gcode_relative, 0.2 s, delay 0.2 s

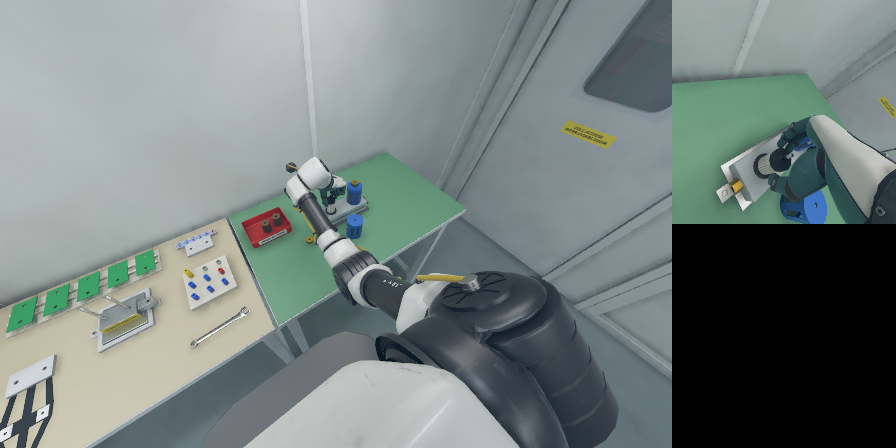R 571 -370 115, -1 0 -100, 46 -89 0, 39, tips 16 20 124, 24 74 125, 6 74 125, -10 41 60, -22 41 54. Base. Head -34 50. Camera 56 -46 701, 53 -36 -77, -56 -83 0

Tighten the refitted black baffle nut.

G91 G1 X-0.8 Y0.3 Z-0.4 A0.2 B-0.1 C23.5 S38.7
M100 (ring) 0.0 0.5 1.2
M100 (little) 0.1 0.1 1.5
